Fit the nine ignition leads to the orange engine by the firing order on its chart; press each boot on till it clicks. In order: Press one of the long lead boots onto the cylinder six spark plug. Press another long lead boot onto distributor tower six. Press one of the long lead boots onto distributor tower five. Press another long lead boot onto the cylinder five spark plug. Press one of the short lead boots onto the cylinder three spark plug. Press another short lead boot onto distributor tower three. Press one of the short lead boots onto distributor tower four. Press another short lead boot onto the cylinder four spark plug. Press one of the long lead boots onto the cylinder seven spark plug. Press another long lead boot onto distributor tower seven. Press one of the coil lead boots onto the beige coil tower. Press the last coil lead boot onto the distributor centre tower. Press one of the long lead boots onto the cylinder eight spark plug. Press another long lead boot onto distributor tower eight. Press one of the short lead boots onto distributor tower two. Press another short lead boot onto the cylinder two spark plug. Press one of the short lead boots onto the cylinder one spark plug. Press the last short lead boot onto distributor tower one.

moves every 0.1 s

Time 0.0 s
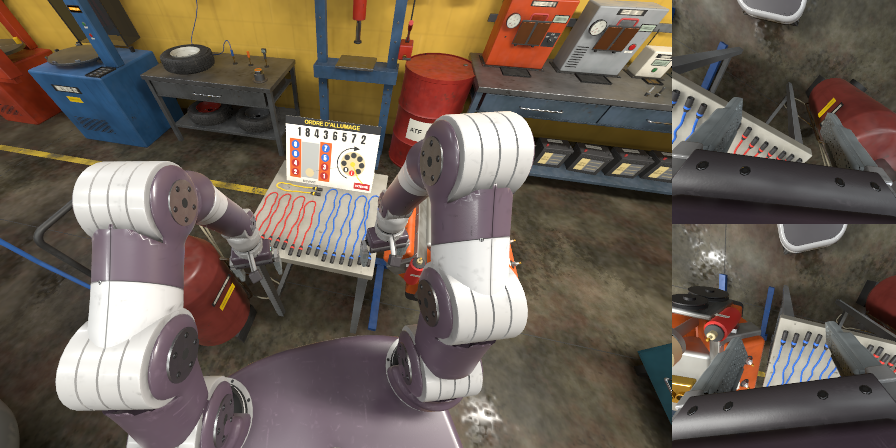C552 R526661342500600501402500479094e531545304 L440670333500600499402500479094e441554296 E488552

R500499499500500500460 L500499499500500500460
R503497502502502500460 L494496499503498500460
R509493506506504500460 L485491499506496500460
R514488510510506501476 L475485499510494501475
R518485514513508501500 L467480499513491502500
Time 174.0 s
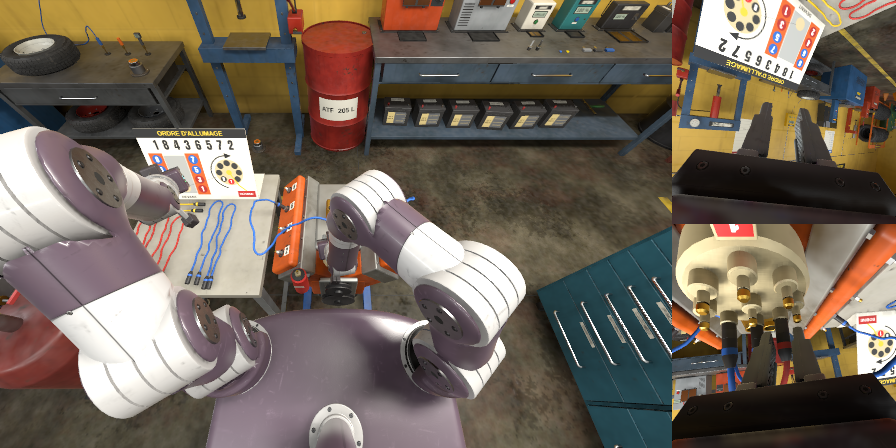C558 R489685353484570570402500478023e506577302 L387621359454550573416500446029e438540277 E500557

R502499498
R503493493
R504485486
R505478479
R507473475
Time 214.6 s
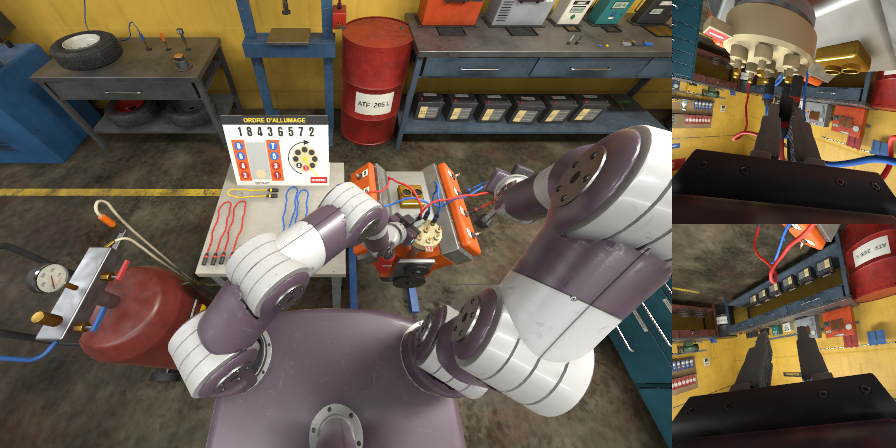C558 R602621360546551573415500553032e551540277 L562678364569543558436500576014e500591309 E500557

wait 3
R499499499
hold
L499502499
L499507498499500500500
L499509497
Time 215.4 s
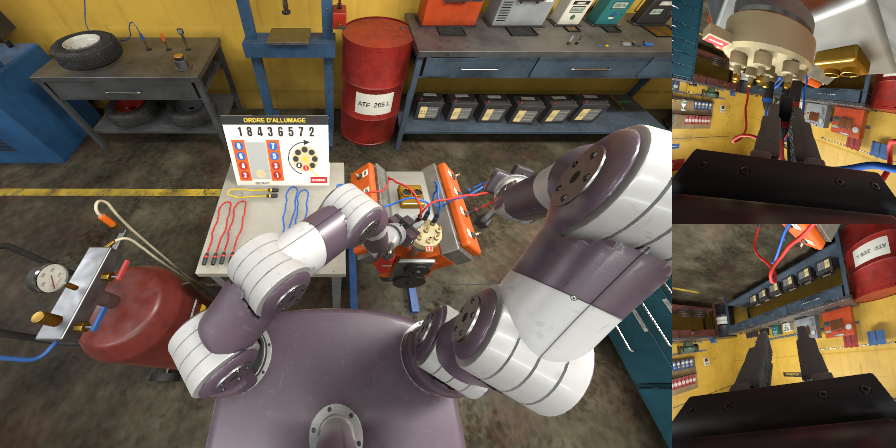C558 R602621360546551573415500553032e551540277 L562680364569544558435500576014e500592310 E500557

L499508497
L499507498
L499506499
L499505498
L498503498
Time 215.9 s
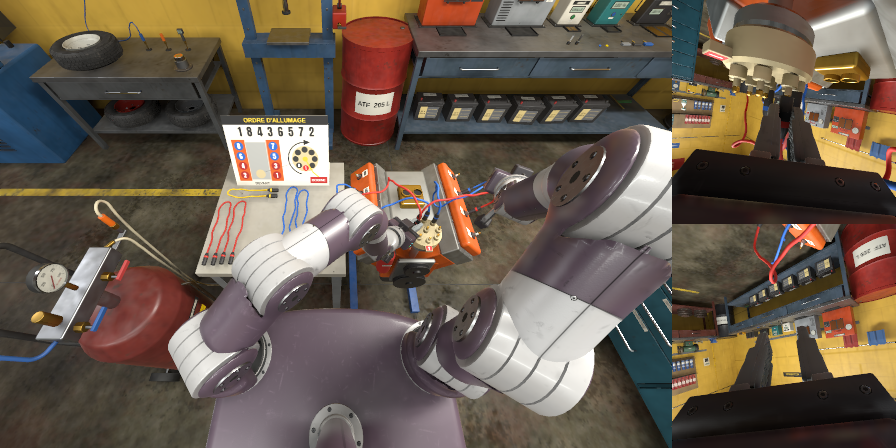C558 R602621360546551573415500553032e551540277 L562683364569543558435500576014e501596310 E500557

hold
hold
L498505498
L498510498
L498512498
L498513498
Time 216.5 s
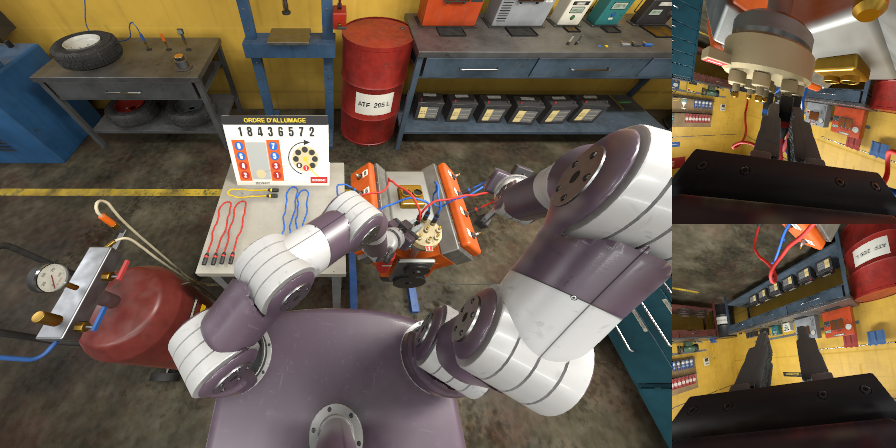C558 R602621360546551573415500553032e552540278 L563685364569542558435500576014e501598311 E500557

L498513498
L498509498
L498503498
L498499498
L498498498
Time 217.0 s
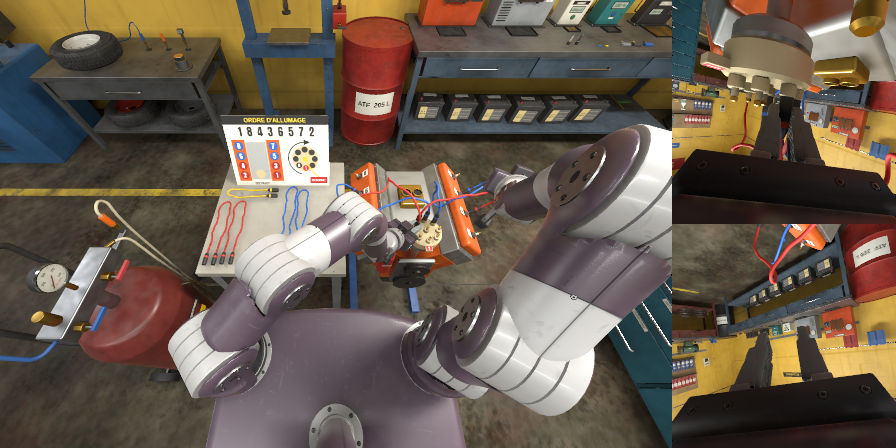C558 R602621360546551573415500553032e551540278 L562686364569543558435500576014e501598310 E500557

hold
hold
hold
L498497498500500500515
hold
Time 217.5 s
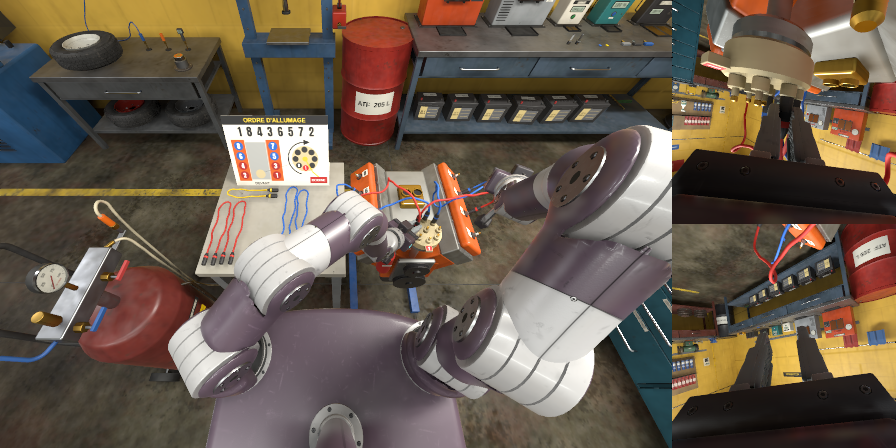C558 R602621359546551573415500553032e551540277 L562686364569544558435500576017e501598310 E500557

hold
hold
L498498498
L493495494
L486491489
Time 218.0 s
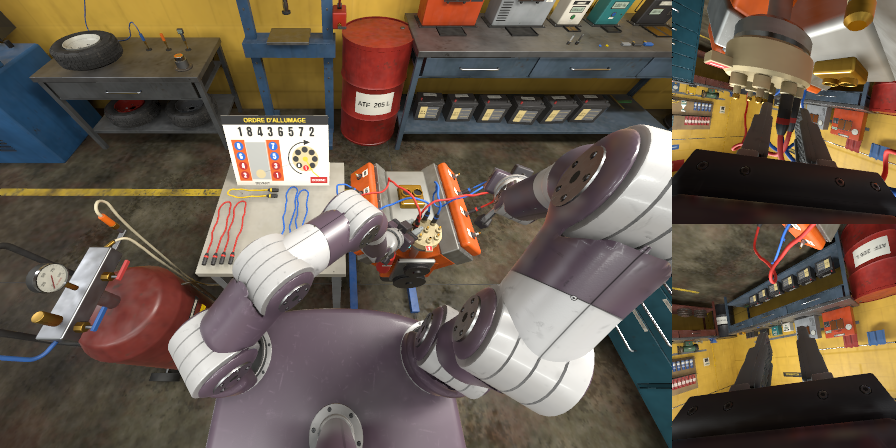C558 R602621360546551573415500553032e551540277 L561685362569543558435500576029e501596310 E500557

L479486483
L475482480
L472478478
L470475478
L467470484500498500500
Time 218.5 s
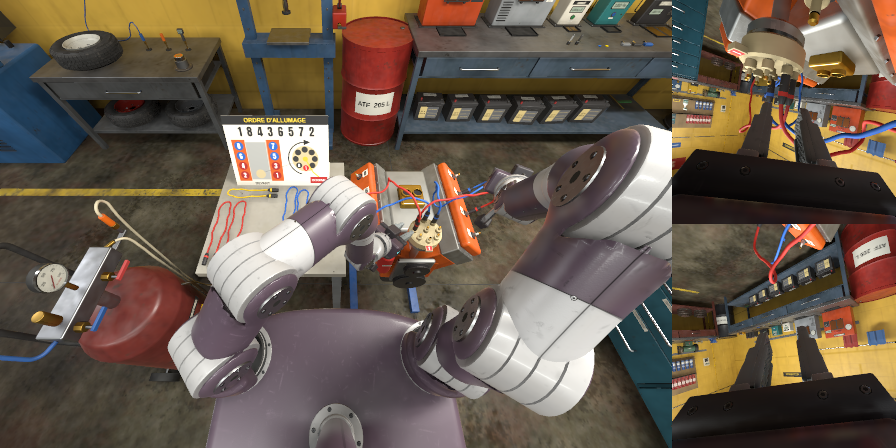C558 R602621360546551573415500553032e551540278 L548675352569544558435501576029e495583306 E500557

L464465492500496501500
L462461498500494501500
L461459502500493500500
L459460504500492500500
L458461505499491500500
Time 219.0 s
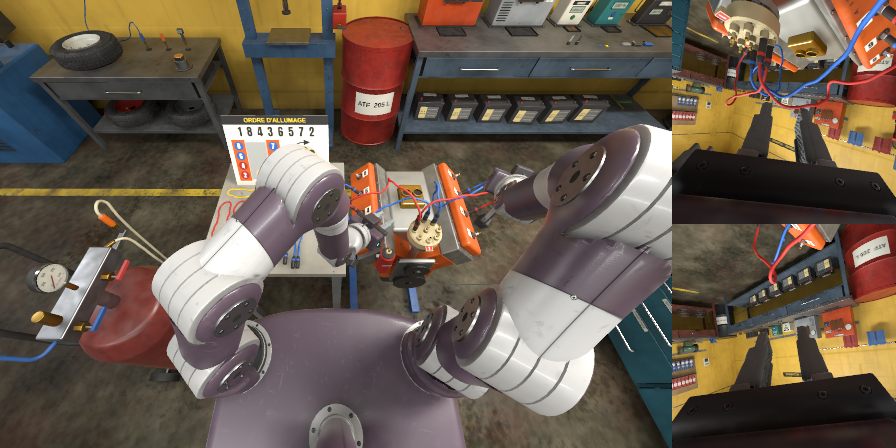C558 R602621360546551573415500553032e552540278 L528655351562545565428500569029e481562300 E500557

L455464507499490501500
L452468509500489501500
L449473511500487501500
L447477513500486500500
Re500501500 L445482515499485500500e476484491
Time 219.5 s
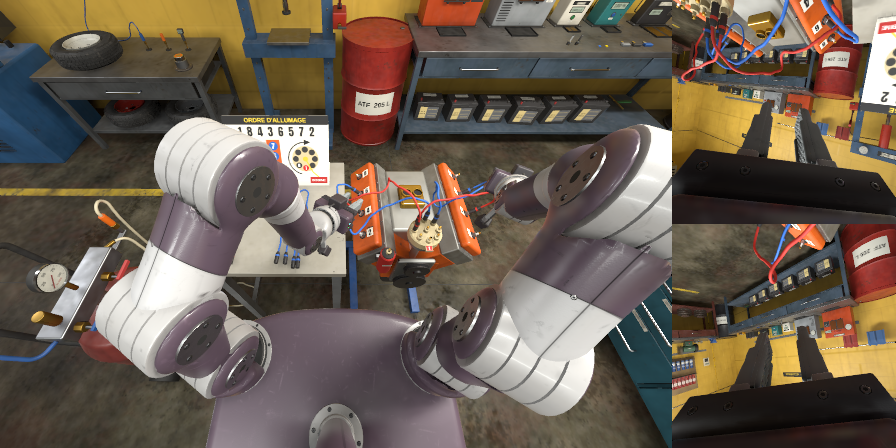C558 R602621360546551573415500553032e552540278 L503639356547546575415500553029e464548292 E500557

L444486517499484501500
L443489518500484501500
L443490517500483501500
L442491516499483500500
L441491514499483500500
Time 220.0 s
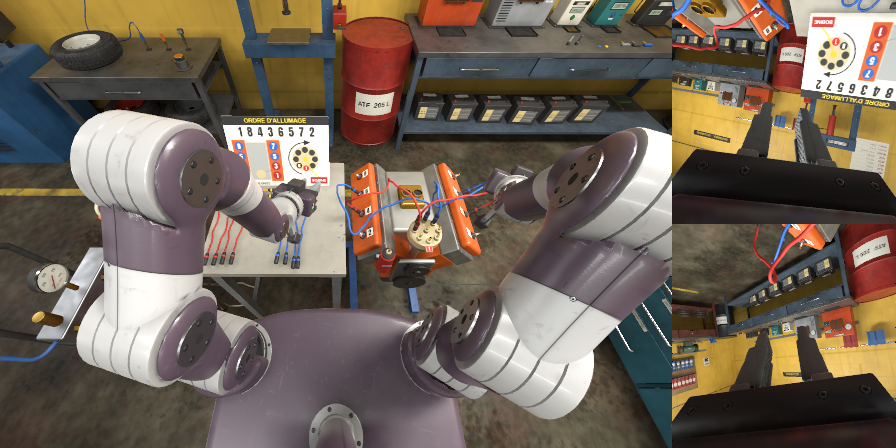C558 R602621360546551573415500553032e552541278 L474634365525547585404501528029e453543288 E500557

L441491512500483501500
L441491509500483501500
L440491505499483501500
L439491501499482501500
L440490497499482500500
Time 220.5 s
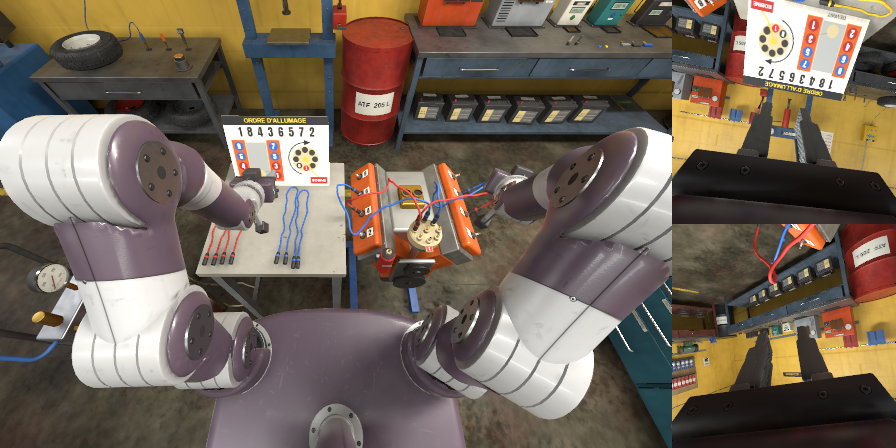C558 R602621360546551573415500553032e552541278 L443630369499549587400500499029e446541285 E500557

L440490493499483500500
L440491490500483501500
L440491489500483501500
L441491488499483500500
L441491487499483500500
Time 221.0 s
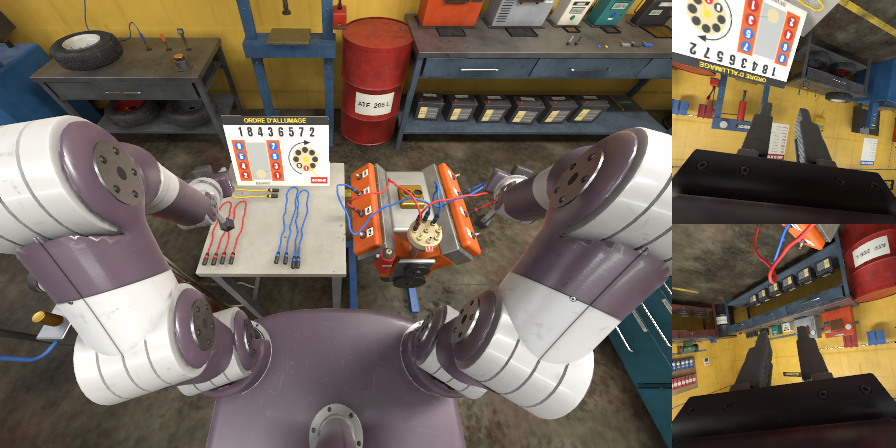C558 R602621360546551573415500553032e552541278 L413625365475550583405501470029e441539280 E500557

L442491487499484500500
L444491488499485501500
L453493489499487501500
L465494491500490500500
L481496494500494500500
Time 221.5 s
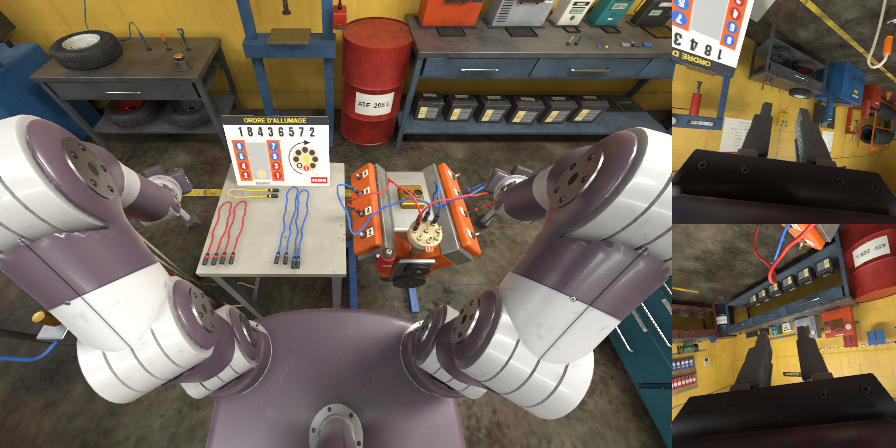C558 R602621360546551573415500553032e552541278 L389622359457551575413500451029e436539278 E500557

L493498497
hold
hold
hold
hold
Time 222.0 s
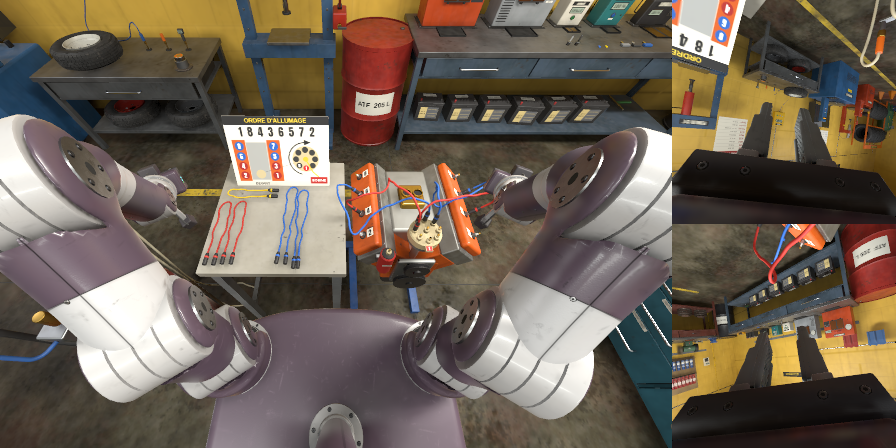C558 R602621360546551573415500553032e552541278 L386621359455551573415500447029e436539278 E500557

hold
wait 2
B503503500
B512510499
L499500500 B525520499
B535529498
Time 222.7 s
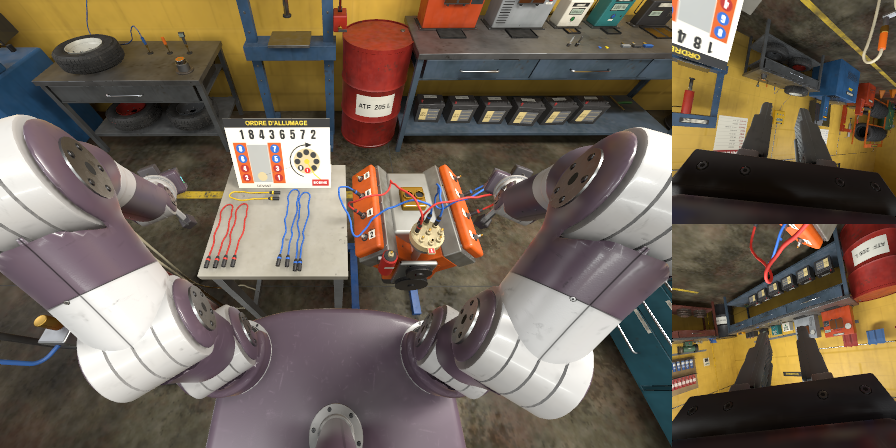C557 R602621361545550574415499553032e550541281 L385620359454550574415500447029e434539281 E500557

B539533498
B538531498
B531525499
B520516499
hold
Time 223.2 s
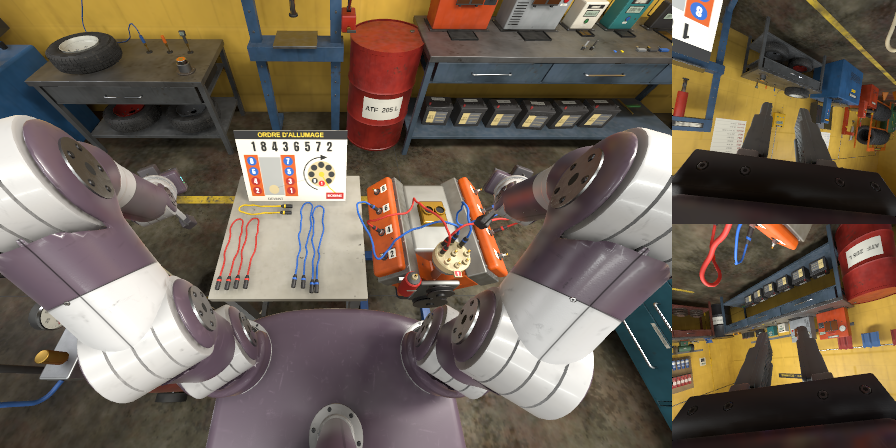C558 R603621358546551573415501553032e554540274 L387623357455551573415500447029e439539275 E500557

hold
hold
hold
hold
hold
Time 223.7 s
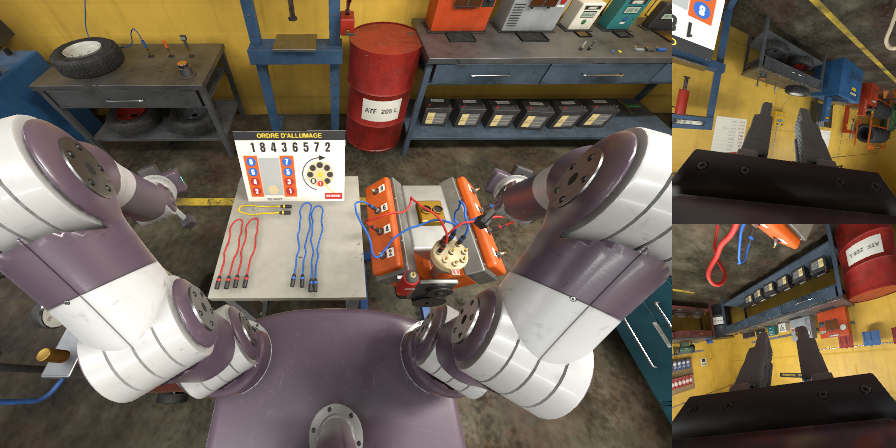C558 R602621360546551573415500553032e551541279 L386621359455550573415500447029e435539280 E500557

hold
hold
R502499497500500500500
hold
L501500499500500500527
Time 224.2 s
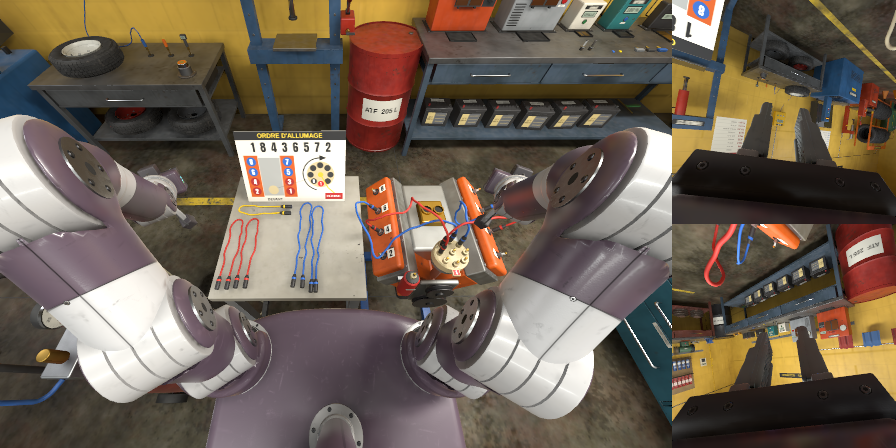C558 R602621360546551573415500553032e552541278 L386621358455551573415500447029e436539279 E500557

L508507499497501498500
L518515497493503495500
L528523494489505492500
L536528492487506491500
L539531492485507490500
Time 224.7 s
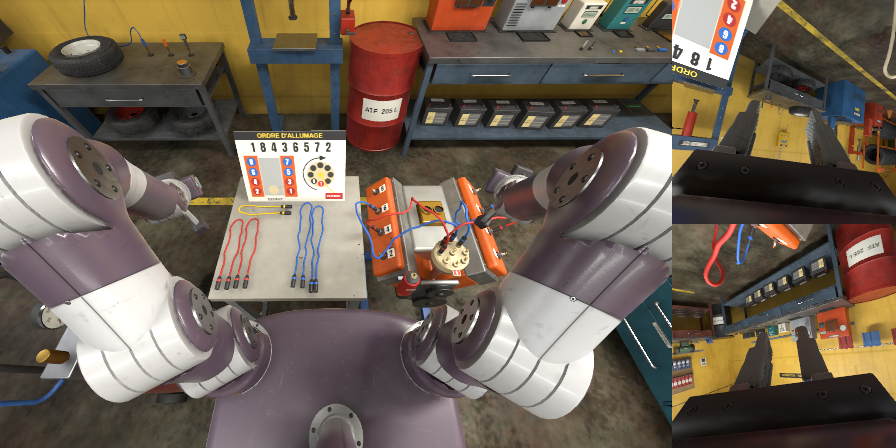C558 R603621360546551573415500553032e552541278 L397630356464564568412501452056e438539279 E500557

L540532492484507490500
L539532491484507491500
L539531491484508492500
L540530491484509492500
L541530491483509493500e505509519
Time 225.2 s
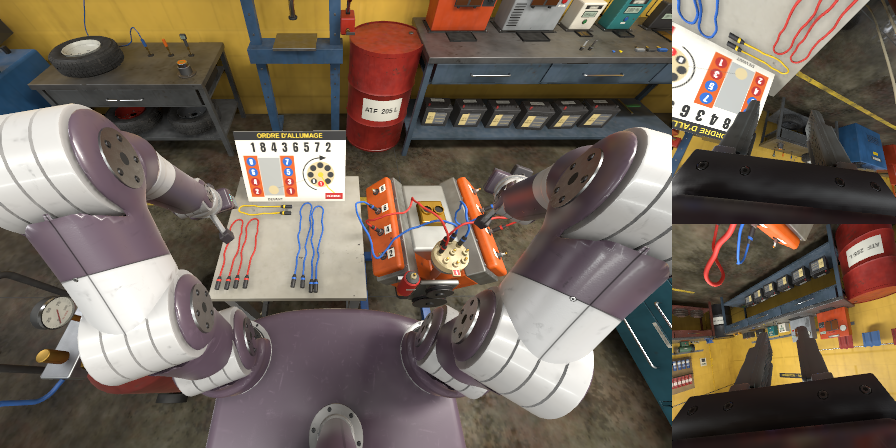C558 R603621360546551573415500553032e552541278 L417647352484586549407503464056e439540286 E500557

Re499501498 L540530491483508494500e506512520
L540530491483508495500
L540529491483509496500
L539528490483510496500
L538527490484510496500
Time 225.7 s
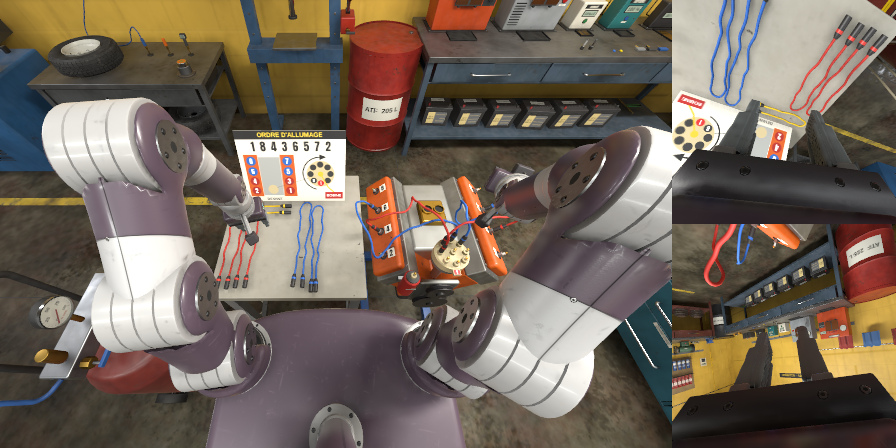C558 R602620360546551573415500553032e552540277 L437662347496598522402501478056e443546298 E500557

L537527490484509496500
L536527489483509497500
L534527489483509497500
L532529489483509497500
L530532488483508498500
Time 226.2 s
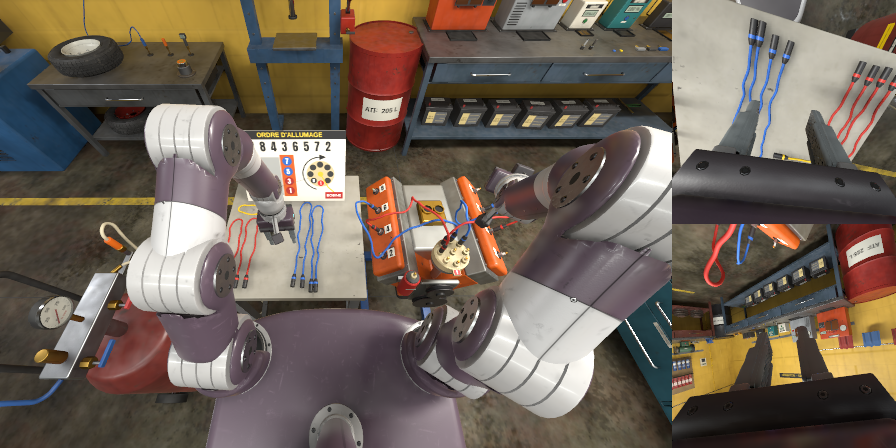C558 R602620360546551573415500553032e552540277 L455676342502600491400501494056e451558314 E500557

L524537488483506499500
L518541487482504500500
L511546486483502500500
L505549487485500500500
L501543489491499500500
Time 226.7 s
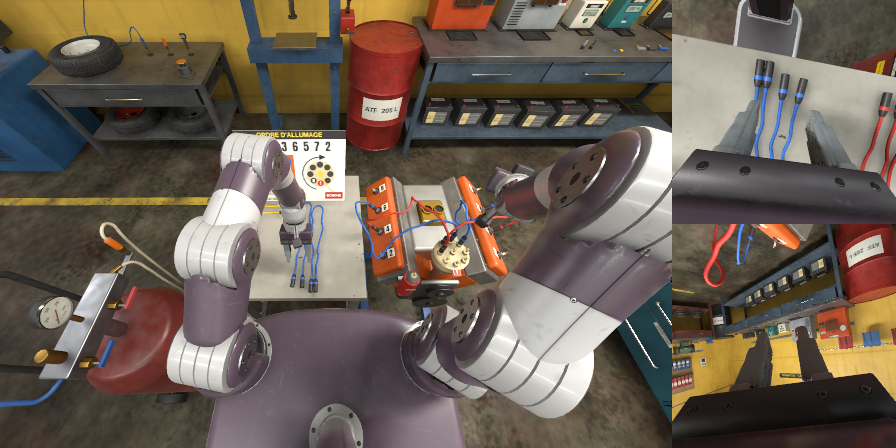C558 R602620360546551573415500553032e551540277 L463699336500592460400500500056e459583330 E500557

L499534492
L499520495500500500500
hold
hold
hold
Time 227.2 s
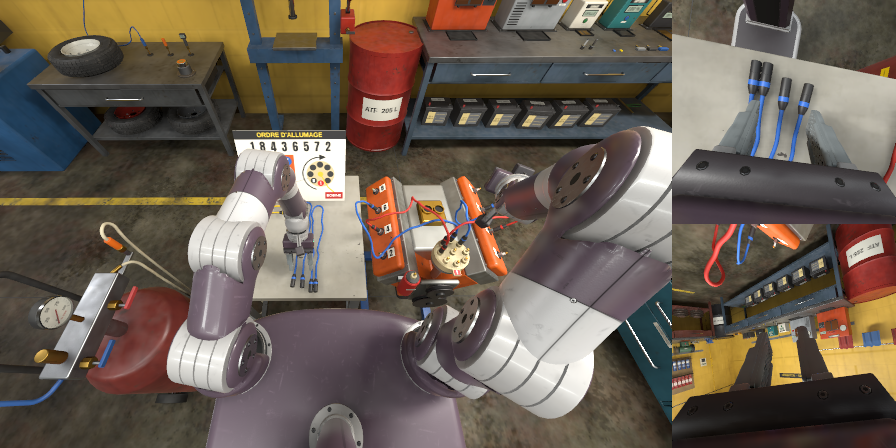C558 R602620359546551573415500553032e552540277 L464708334500590457400500499056e459592333 E500557

R499499499
hold
hold
L499499500
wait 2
L499510491500500500466
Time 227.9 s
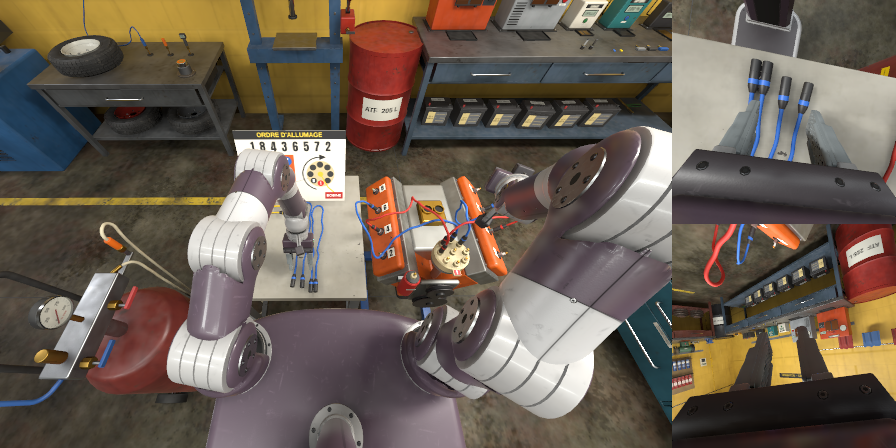C558 R602620359546551573415500553032e551540277 L463708334500590457400500499056e459592333 E500557

L499520484
L499523483
L500520486
L500517489
L500514492
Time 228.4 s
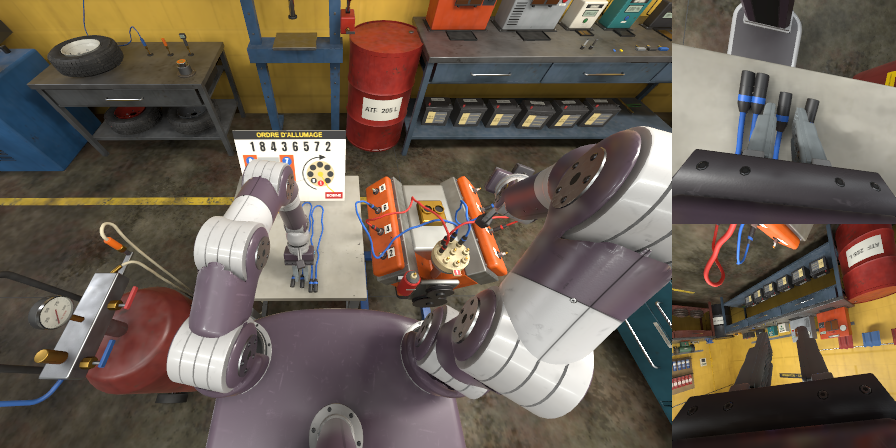C558 R602620359546551573415500553032e551540277 L463719327500590457400500499022e460600334 E500557

L499507496
L499502498
hold
hold
L500499499500499500478
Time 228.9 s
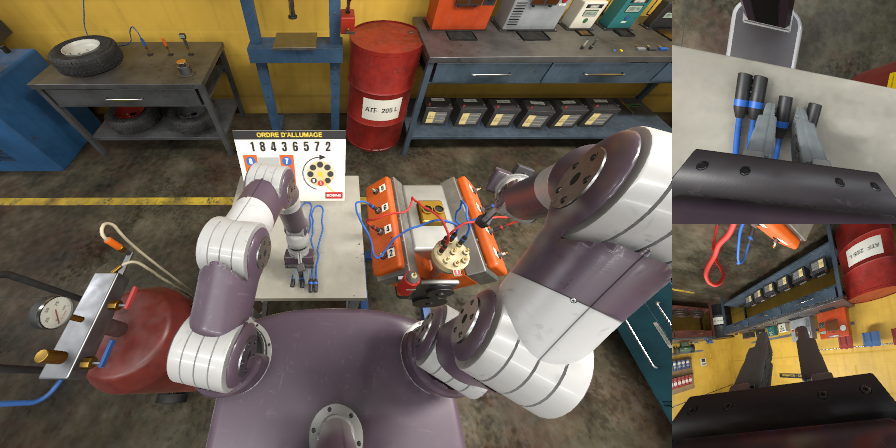C558 R602620359546551573415500553032e551540277 L463721326500590457400500499022e460602334 E500557

hold
hold
hold
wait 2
R492500499500498500518e500498502 L499486500
R485501500500497500500e499496502 L499472502
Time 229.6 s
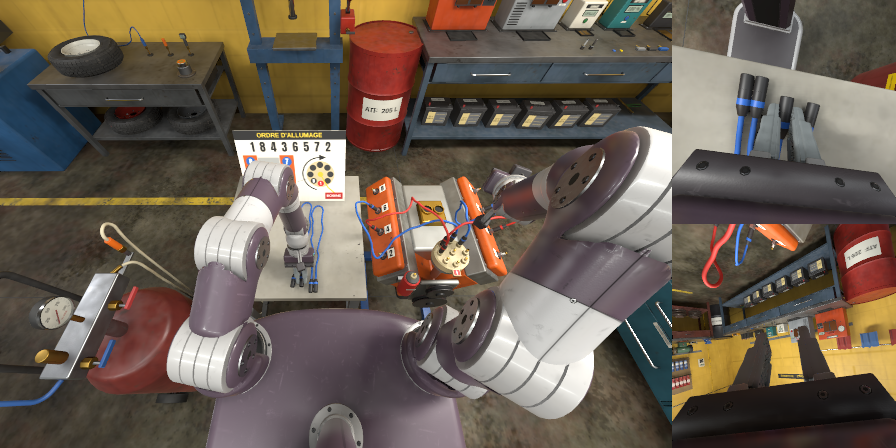C558 R600621360545551574414500552048e551541277 L463718326501590457400500498015e460601334 E500557

R478501501500495500500e497495502 L499463504501501499500e499483497
R472503501500494500500 L497460507503501499500
R468503501500492500500 L494455513508502497500
R467503501500491501500 L491452518512503496500
R466503502500491501500 L490451522514504496500
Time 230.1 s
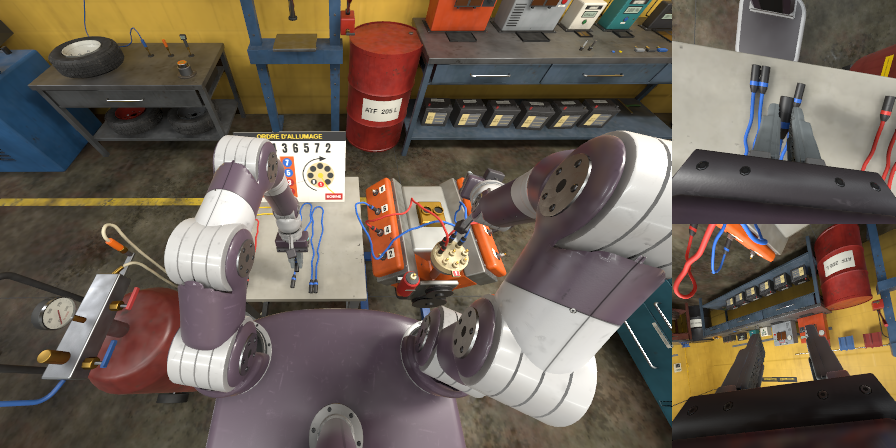C558 R586624361535551578409500541050e549540276 L461697334504595470400505502015e456579327 E500557

R466503502499491501500 L489450524515505496500
R466503502499491500500 L489449524515506496500
R466504502500491500500 L489449524515506497500
R466504501500491501500 L489449522516506499500
R466503502499490501500 L488448520516506500500
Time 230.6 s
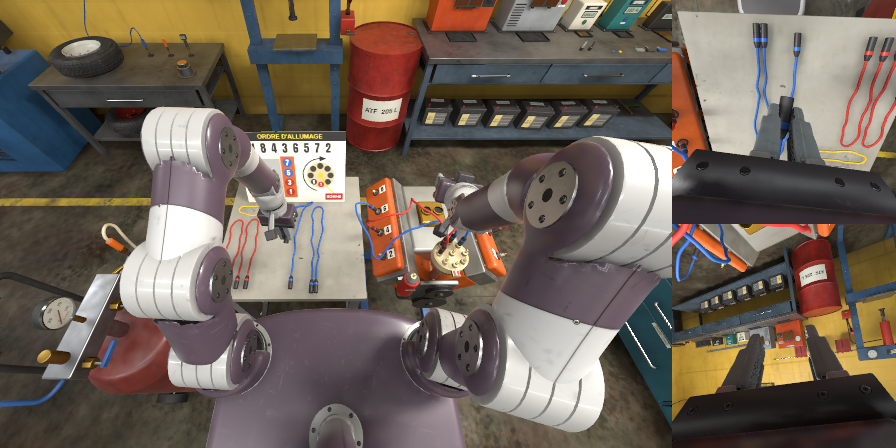C558 R568627362522552582403500526050e546540276 L455670346507600498401507515015e450556311 E500557

R466503502499490500500 L488447519516506500500
R466504501500490500500 L488446518516506501500
R465504501500490501500 L488446516516506502500
R465503501499490501500 L488446514516506502500
R466503501499490501500 L488445512516506503500
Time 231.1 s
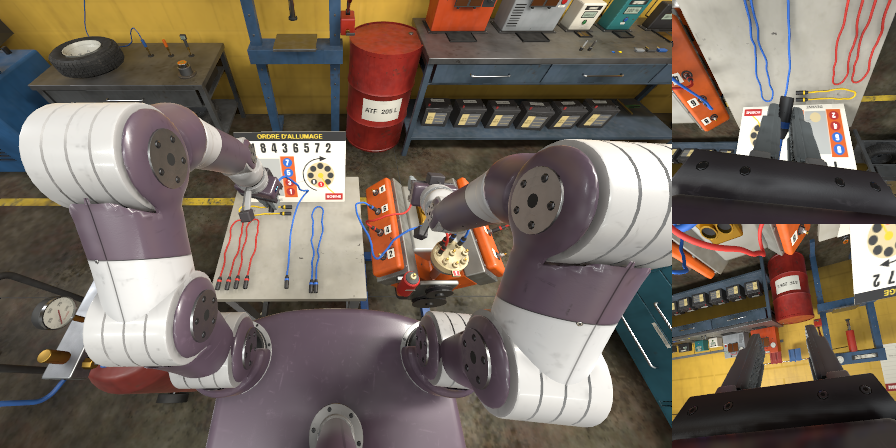C558 R550629364508554584400500509050e543541277 L449641355507596527404499527015e447542290 E500557

R466503502500489500500 L487444511516506504500
R466504502500489500500 L487445510516505505500
R466504501500490501500 L488445510516505506500
R466504501499490501500 L487444510516505507500
R467503501499490500500 L487443510516505507500
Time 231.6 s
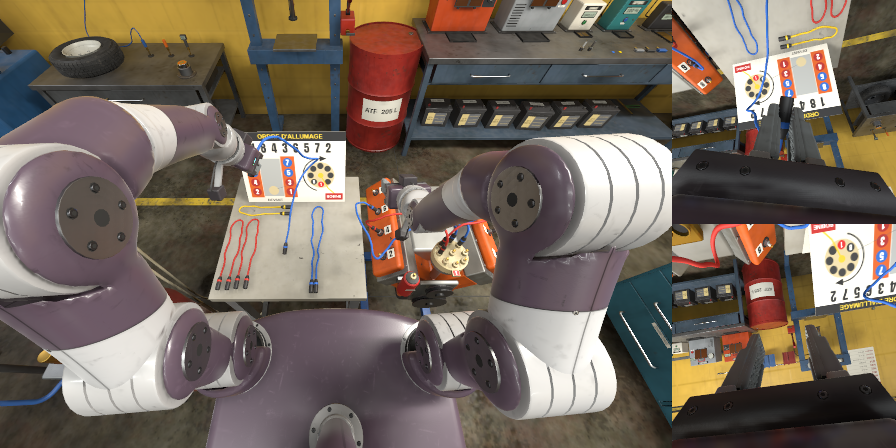C558 R534631365494554584400500493050e540542280 L443615361502586551408482534015e447535269 E500557

R470502501500491500500 L487443510516504507500
R474502501500493501500 L487443509515504508500
R479502500500494501500 L487443509515504509500
R485502500500495500500 L488443509516503509500
R492500500 L487443508516503510500
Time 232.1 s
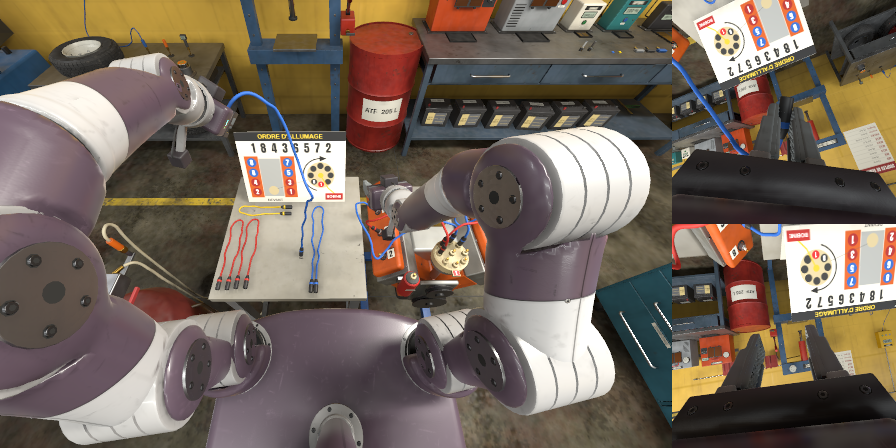C558 R521633366484555582402500481050e538543282 L435582367494566574416457532015e448534256 E500557

Re499497506 L487443508515502511500e502501491
L487442508515502511500
L487442508515501511500
L487443508514501511500
L488445507514501511500
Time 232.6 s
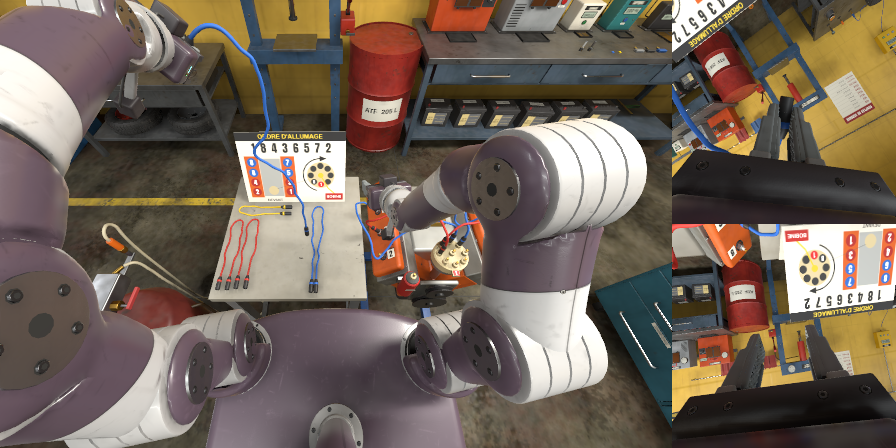C558 R521633366484555582402500480050e537542284 L429555371486546588427436522015e449534252 E500557

L490454505512500510500
L493465503509500507500
L497481501505500504500
L499493500
hold
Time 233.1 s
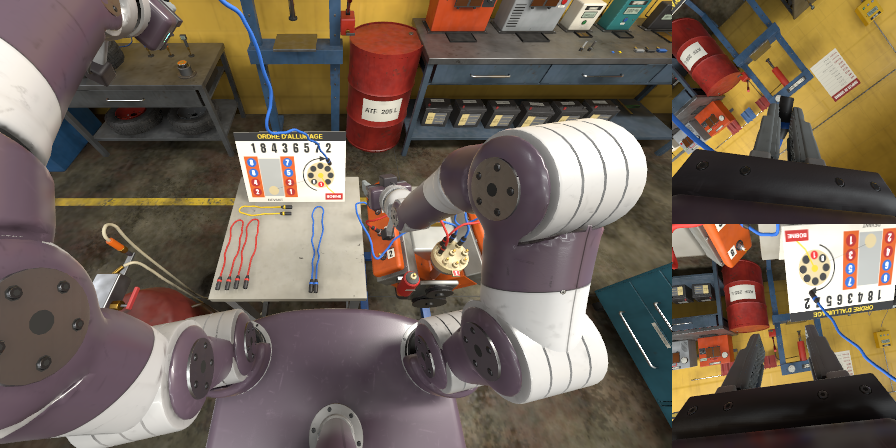C558 R521633366484554582402500480050e537542284 L426540373482532593435425513015e449534252 E500557

hold
hold
hold
L501500499
R501500500
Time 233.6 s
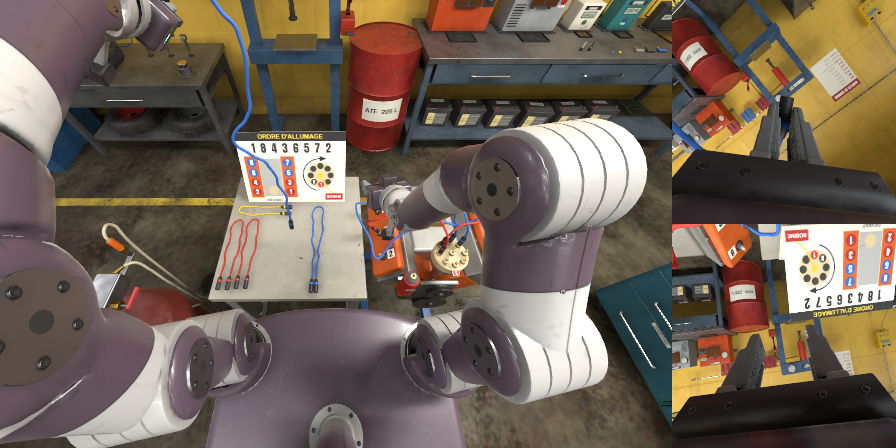C558 R521633366484554582402500480050e537542284 L426540373482532593435425513015e449534252 E500557

L501499498
hold
L501499499
hold
hold
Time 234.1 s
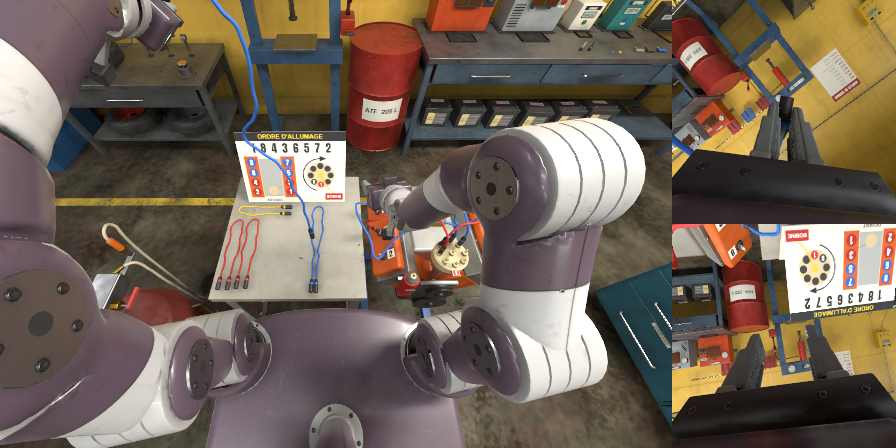C558 R521633366484554582402500480050e537542284 L426540373482532593435425513015e449534252 E500557

hold
hold
hold
hold
hold
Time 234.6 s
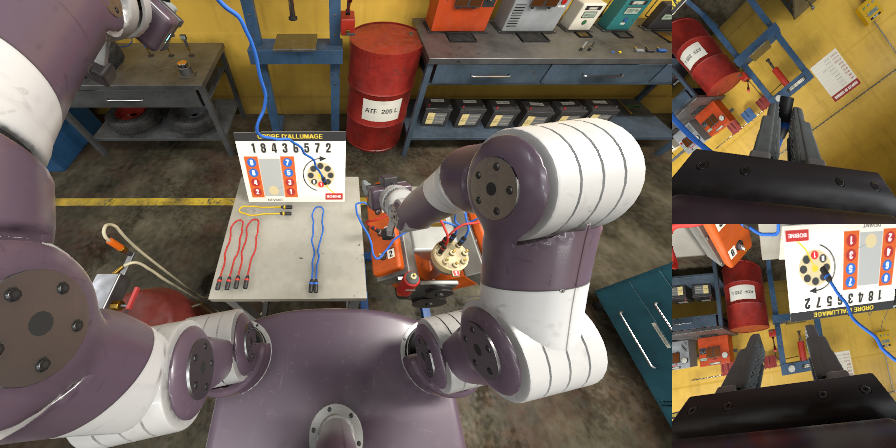C558 R521633366484555582402500480050e537542284 L426540373482532593435425513015e449534252 E500557

hold
hold
hold
hold
hold
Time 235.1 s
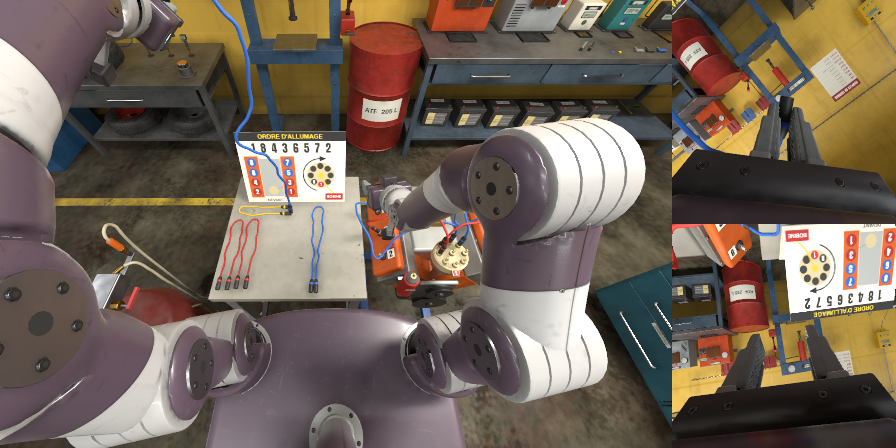C558 R521633366484555582402500480050e537542284 L426540373482532593435425513015e449534252 E500557

hold
hold
hold
hold
hold
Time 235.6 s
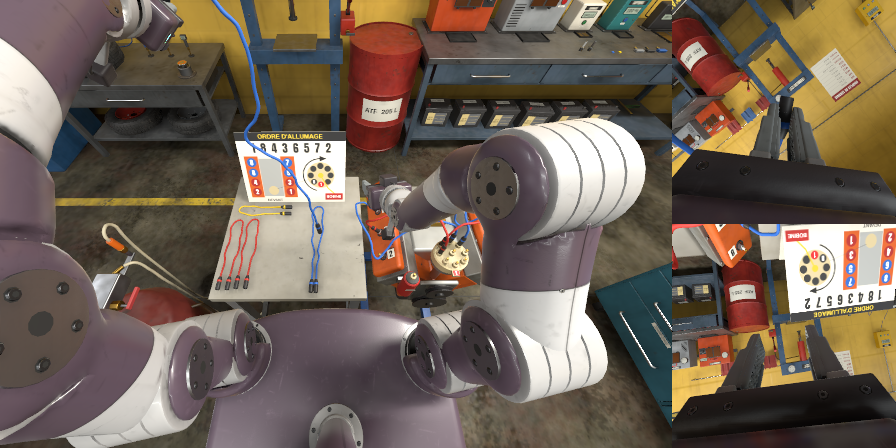C558 R521633366484555582402500480050e537542284 L426540373482532593435425513015e449534252 E500557

hold
hold
hold
hold
hold
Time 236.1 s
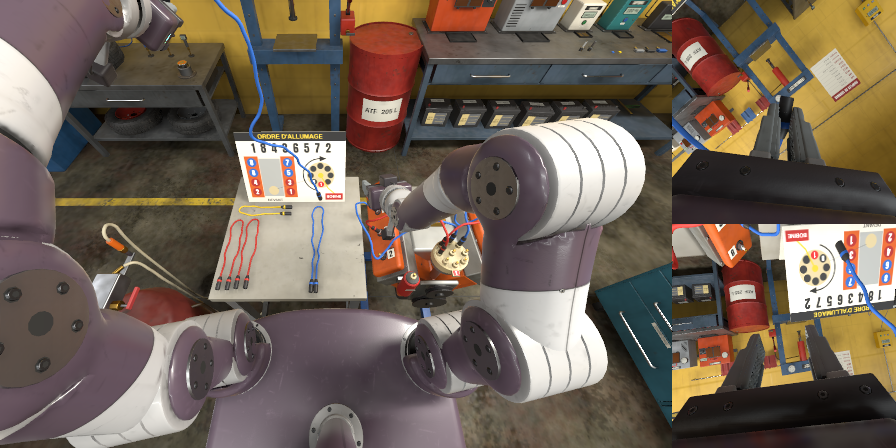C558 R521633366484555582402500480050e537542284 L426540373482532593435425513015e449534252 E500557

hold
hold
hold
hold
hold
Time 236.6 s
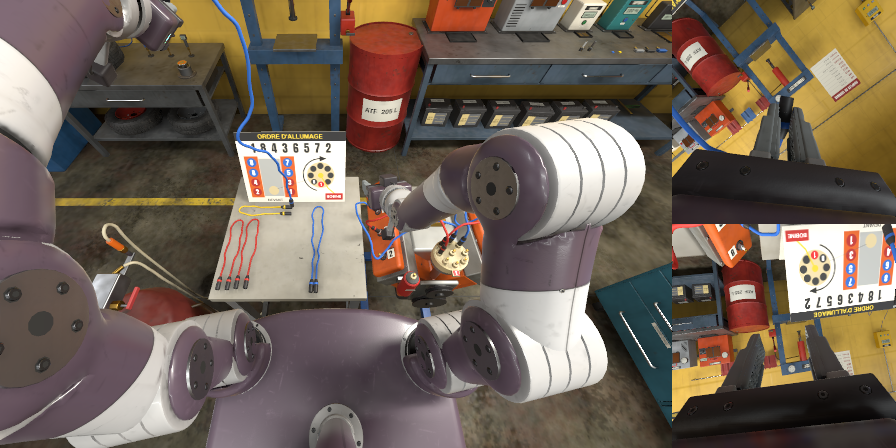C558 R521633366484555582402500480050e537542284 L426540373482532593435425513015e449534252 E500557

hold
hold
hold
hold
hold
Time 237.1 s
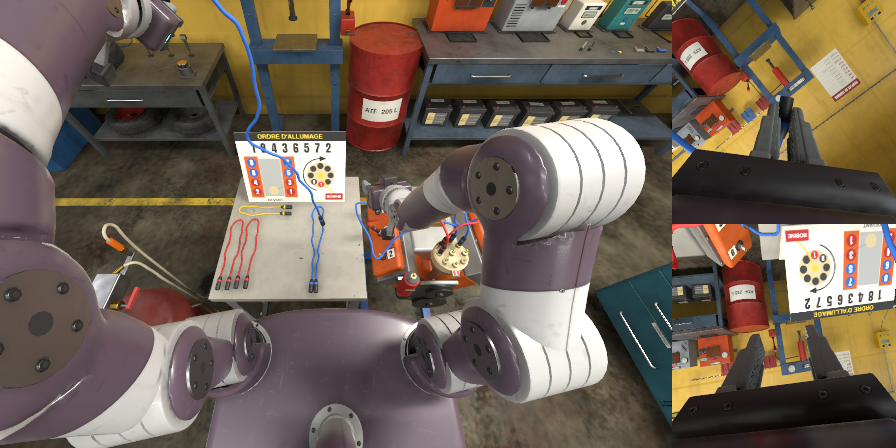C558 R521633366484555582402500480050e537542284 L426540373482532593435425513015e449534252 E500557

hold
hold
hold
hold
hold
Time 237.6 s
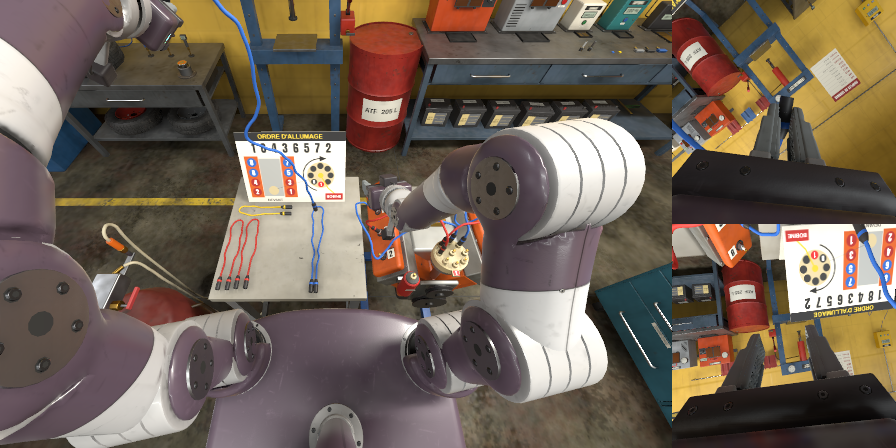C558 R521633366484555582402500480050e537542284 L426540373482532593435425513015e449534252 E500557

hold
hold
hold
hold
hold
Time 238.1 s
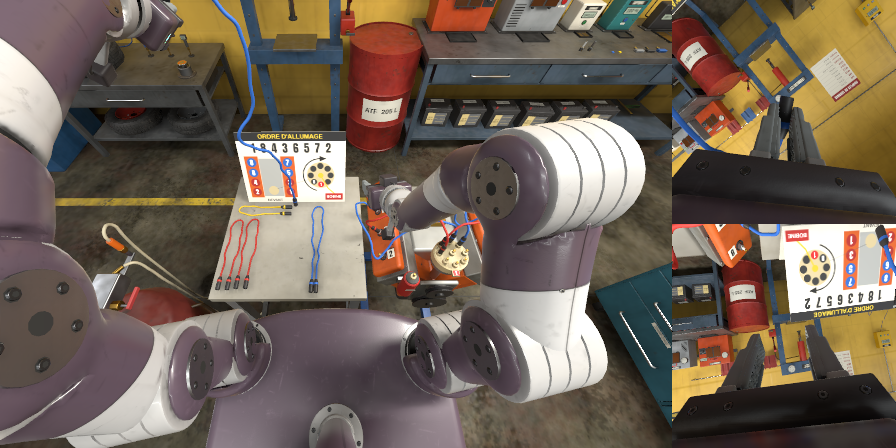C558 R521633366484555582402500480050e537542284 L426540373482532593435425513015e449534252 E500557

hold
hold
hold
hold
hold
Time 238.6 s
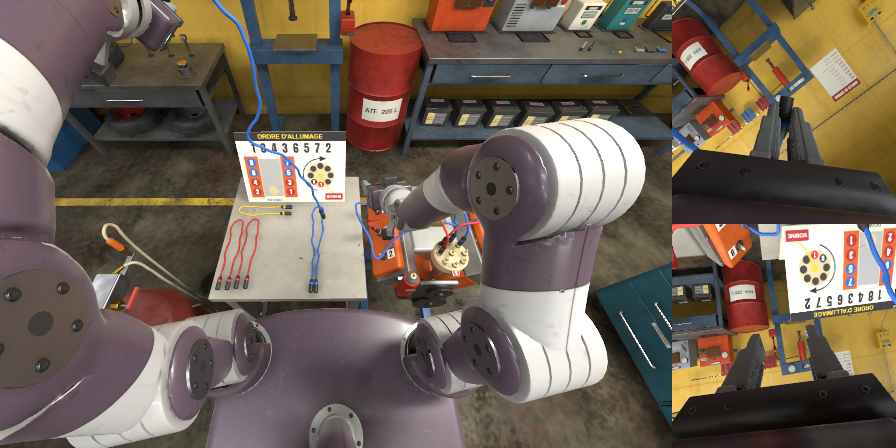C558 R521633366484555582402500480050e537542284 L426540373482532593435425513015e449534252 E500557

hold
hold
hold
hold
hold
